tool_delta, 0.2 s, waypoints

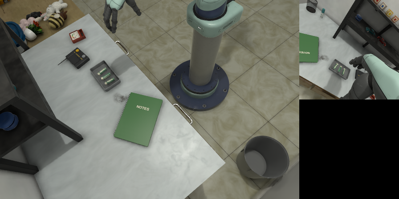R -152 530 584, 0 100 0, -80 0 -60, 96, tips 15 -12 123, 21 106 124, 4 106 125, -13 107 122, -28 104 102. Camera 940, -11 89 44, 99 12 0

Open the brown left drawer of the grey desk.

R578467584500500500500
